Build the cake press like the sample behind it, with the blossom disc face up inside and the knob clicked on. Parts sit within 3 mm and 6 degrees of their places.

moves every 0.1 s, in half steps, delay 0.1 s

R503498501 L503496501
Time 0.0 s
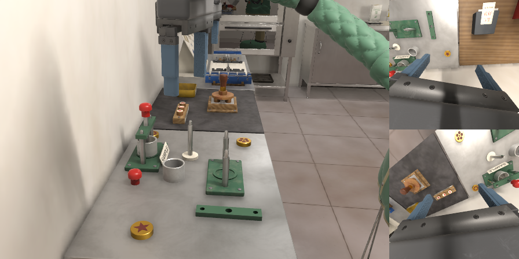C523 R516547544500600500465500406110e616513618 L501536388500600500465500406110e592500301

R511512495500506500500
R521534484500516500500
R532556474500528500500
R538570467500534500496e499512507
R541576464498536501500e500510504
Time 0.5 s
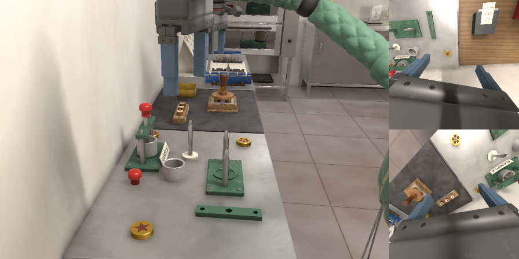C523 R520557540500600500451500413106e617515620 L501536388500600500465500406110e592500302

R543576463498538501483e498512505
R543578465500538500500e491516504
R542578466500536500485e487514501
R541578464498536501500e487514499
R541578464498538501500e483514497
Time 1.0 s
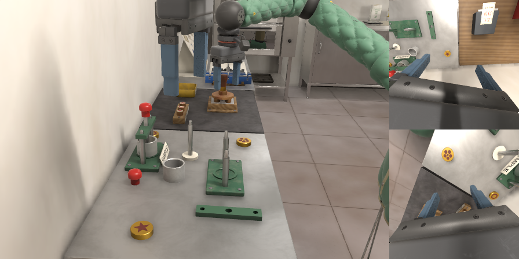C523 R531579529500600500423500436074e618517622 L501536388500600500465500406110e592499302

R542580466500538500500e480514494
R542580466500538500500e477514493
R538580467500538500500e472516491
R536580468498536501500e468520488
R531570475498530501500e474516490
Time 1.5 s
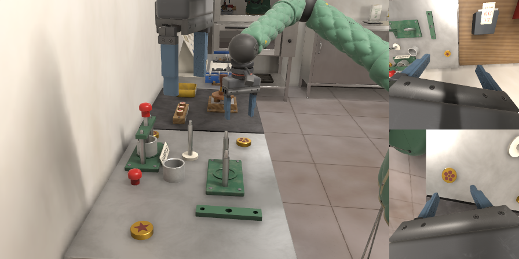C523 R541602520500600500406500467074e614519620 L501536388500600500465500406110e592499302

R519552485500524500500
R510528493500514500500
R506514499
R503502501
hold
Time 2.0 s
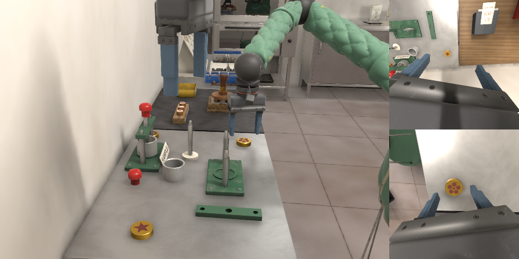C523 R545613517500600500402500482074e610522619 L501536388500600500465500406110e592500302

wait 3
R504496500
R505496502
R503496503
hold
hold
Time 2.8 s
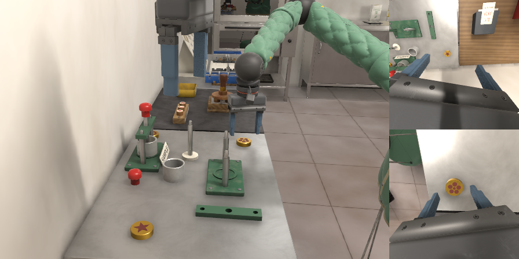C523 R545612517500600500402500481074e610522619 L501536388500600500465500406110e592500302

R503514501
R503528501
R501528502
R501520502
R503512501
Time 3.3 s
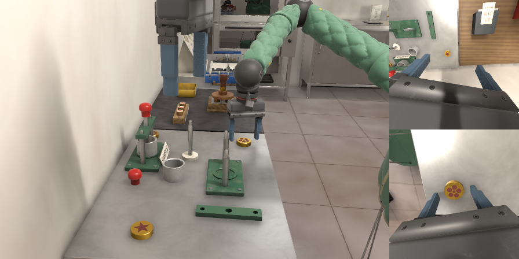C523 R545618517500600500402500481074e609524619 L501536388500600500465500406110e592500302

R503506501
hold
hold
R503498501500500500460
R503498501500500500460
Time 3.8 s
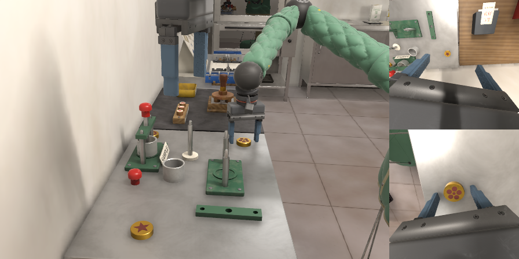C523 R545619517500600500402500481074e608526619 L501536388500600500465500406110e592500302

R502498499498500501460
R502498499498500501460
R502494499500502500490
R500476496500502500490e495486489
R498454486500502500490
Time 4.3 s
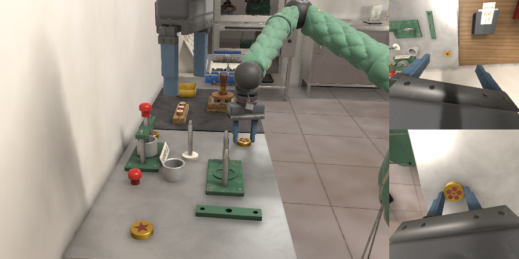C523 R545619517500600500402500482047e608526619 L501536388500600500465500406110e592500302

R491436467500504500500
R484426450500508500500
R480426437500510500500e464460448
R477430429500510500500e459458439
R475434426500510500500e455464435
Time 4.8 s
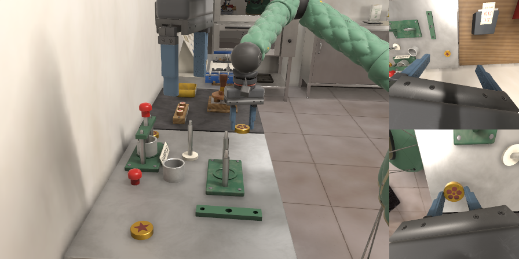C523 R540601504500600500401500488047e604516611 L501536388500600500465500406110e592500302

R474440424498512501500e455470435
R473442420499512503500e454470428
R474448418501512502500e452474423
R473458416500512500500e451480421
R470464410498510501500e449482416
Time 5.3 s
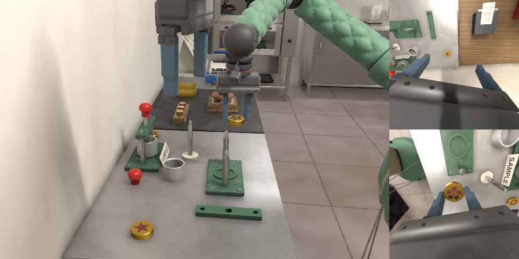C523 R533587482500600500400500500047e593505592 L501536388500600500465500406110e592499302

R472486414498508501500e448494418
R475508419498508501500e447506421
R482544446500506500500
R492574473501504502500
R499588492
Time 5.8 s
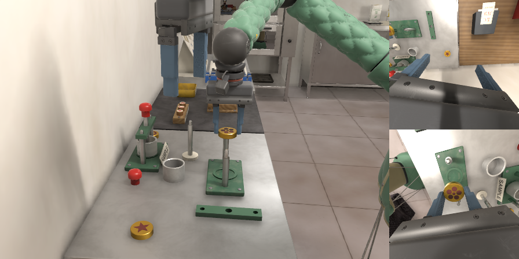C523 R525591462500600500400500507047e581503572 L501536388500600500465500406110e592499302

R503586501e466544489
R503566503e474534490
R504548500e478528490
R502522499e483520492
R503508501e489516494
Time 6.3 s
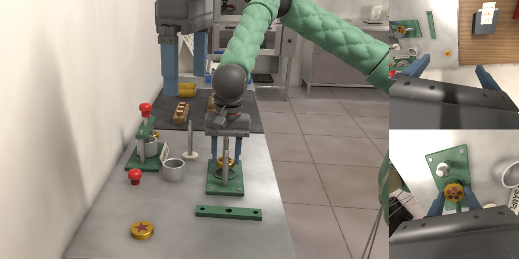C523 R525610461500600500400500507047e575511570 L501536388500600500465500406110e592499302

Re492510497
hold
hold
hold
R503508501
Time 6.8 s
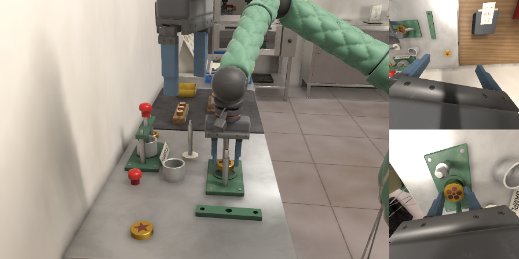C523 R525611461500600500400500507047e574512570 L501536388500600500465500406110e592499302

R503516501
R502516504
R502510504
R503508501
R503504501
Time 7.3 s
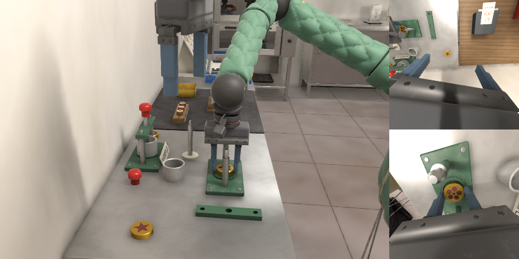C523 R525615461500600500400500507047e573514570 L501536388500600500465500406110e592499302

R503500501
R503498501
hold
hold
R503498501500500500519
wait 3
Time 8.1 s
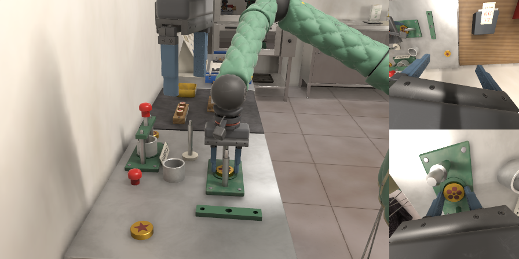C523 R525616461500600500400500507060e573515570 L501536388500600500465500406110e592499302

hold
hold
R501482502
R498456501
R481438502500498500500e505488496
R451430503500494500500e499494487
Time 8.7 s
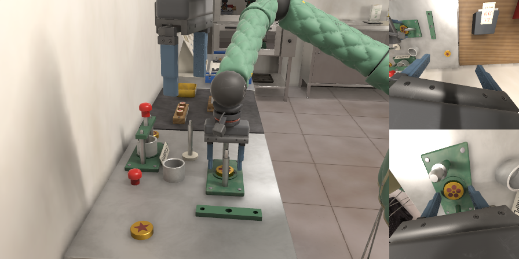C523 R525612461500600500400500507066e573513570 L501536388500600500465500406110e592499302

R424442501500490500519e485510481
R409464502500490500500e472526473
R402482502500490500500e465536467
R407500503500490500500e463542462
R423512504499492503500
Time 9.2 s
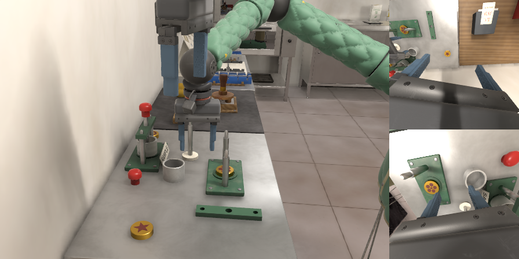C523 R504600462501600500400501499066e571515565 L501536388500600500465500406110e592499302

R452522502501494502500
R475520503
R494512501
hold
R503498501
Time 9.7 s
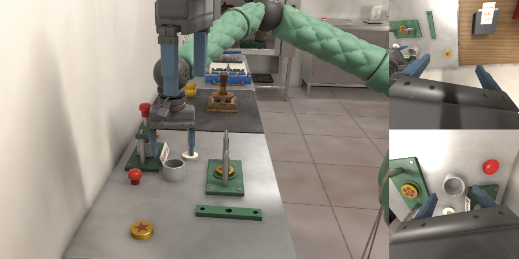C523 R491605462501600500400501495085e566521561 L501536388500600500465500406110e593499302

R503498501
hold
hold
R503514501
R503530501
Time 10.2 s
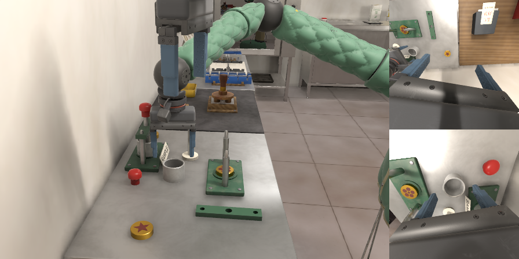C523 R491605462500600500400500495085e566521561 L501536388500600500465500406110e592499302

R503536501
R503532501
R503524501
R503514501
R503506501
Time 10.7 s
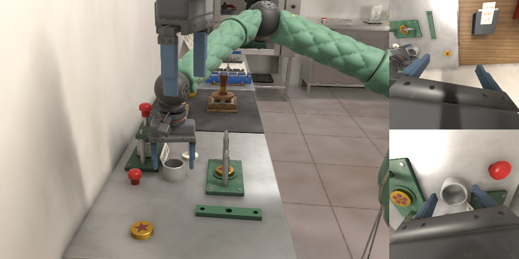C523 R491614462500600500400500495085e564526561 L501536388500600500465500406110e592499302

R503502501
R503500501
R503498501498500501460
R503498501498500501460
R503496501500500500460
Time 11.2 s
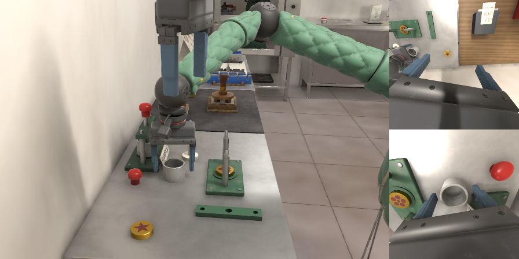C523 R491615462500600500400500495083e563527561 L501536388500600500465500406110e592499302

R503496501500500500460
R503496501500500500490
R503496501500500500490
R503492501500500500490
R510476502e500492491
R521456502501502502500
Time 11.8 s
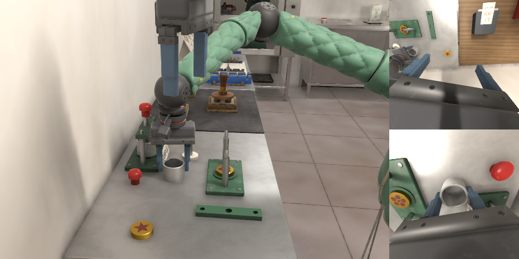C523 R491615462500600500400500495058e563527561 L501536388500600500465500406110e592499302

R544442500501506502500
R570442499500508500500
R588450500500510500500
R596466498499512498500
R598484498499510498500e523472516
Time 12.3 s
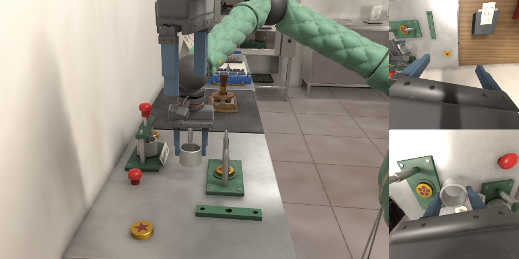C523 R505603462499600500400499501058e571515566 L501536388500600500465500406110e593499302

R591498498499508498500e519476513 L503498501
R568512500500506500500
R542520501500504500500
R520516500
R507506501
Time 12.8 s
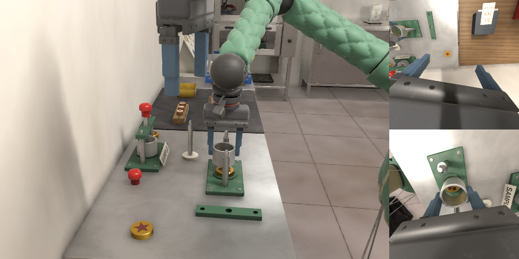C523 R525604461499600500400499508058e576509570 L501536388500600500465500406110e592499302

R503500501
hold
hold
hold
R503506501
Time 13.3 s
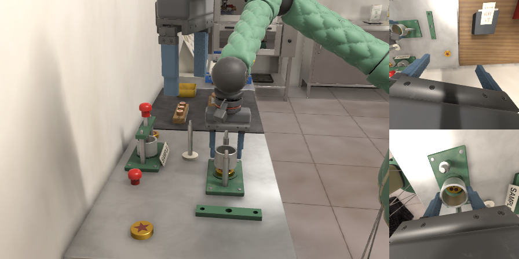C523 R525605461500600500400500508058e576510570 L501536388500600500465500406110e592499302

R503516501
R501516502
R501514502
R503510501
R503508501
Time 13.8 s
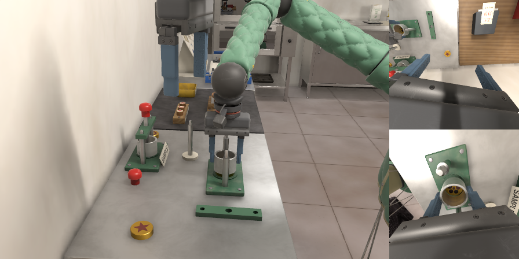C523 R525609461500600500400500508058e575511570 L501536388500600500465500406110e592499302

R503506501
R503504501
hold
hold
R503498503500500500519
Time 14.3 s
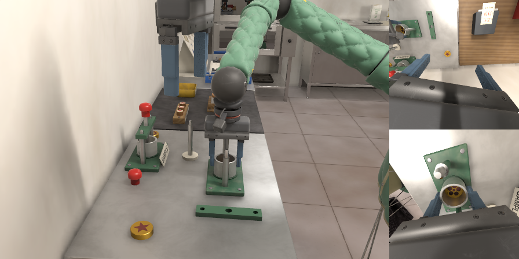C523 R525611461500600500400500508058e574513570 L501536388500600500465500406110e592499302

hold
R503498501
hold
R503482501
R501456502
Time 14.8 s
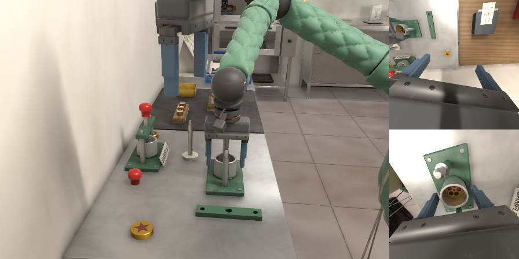C523 R525611461500600500400500508077e574513570 L501536388500600500465500406110e592499302

R496430511e514478502
R487414524e520476511
R473414538500500500482e520484520
R461426555e519496527
R452444568500500500463e513506529
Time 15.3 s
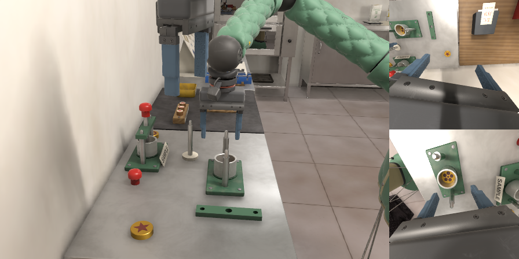C523 R520592467500600500400500508077e580506574 L501536388500600500465500406110e592499302

R444458576e510514531
R444474576e503518527
R444488576e500524524
R455502564
R471518544
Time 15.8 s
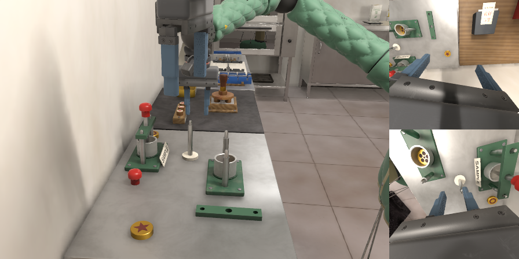C523 R505584487500600500400500508040e585508584 L501536388500600500465500406110e592499302

R486520522
R497510508
hold
R504498500
R503498501
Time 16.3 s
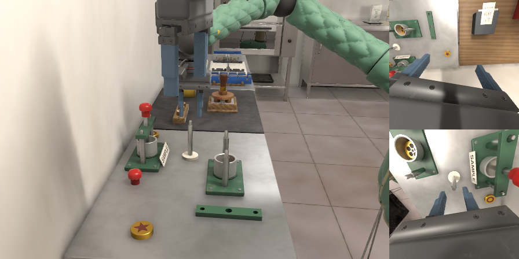C523 R502588492500600500400500508040e584512586 L501536388500600500465500406110e593499302

hold
hold
R503520501
R502540499
R502548499
R503540501e481522493
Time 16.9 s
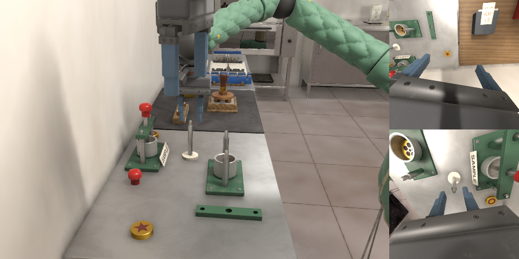C523 R502593491500600500400500508040e583514586 L501536388500600500465500406110e592499302

R503532503e486516493
R503520501
R504512500
R503504501
hold
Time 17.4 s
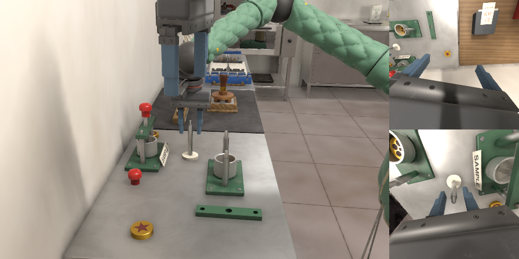C523 R502601491500600500400500508040e581517586 L501536388500600500465500406110e593499302

hold
R503498501500500500460
hold
hold
hold
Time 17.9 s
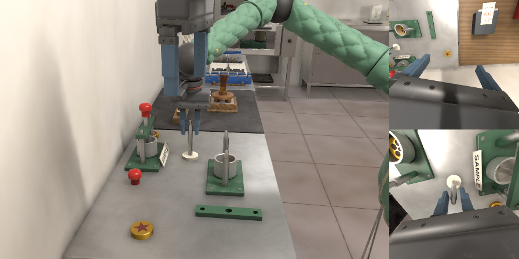C523 R501602491500600500400500508017e581517586 L501536388500600500465500406110e593499302

hold
hold
R503492501
R504474500
R506450499
R511426491
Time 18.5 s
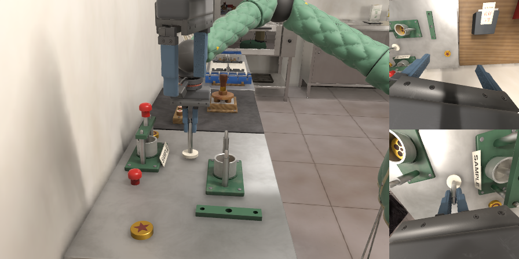C523 R502598491500600500400500508014e581516586 L501536388500600500465500406110e593499302

R518408481e509466481
R529408467e508460474
R538414452e504462470
R548428441e501464464
R554442434e501468462
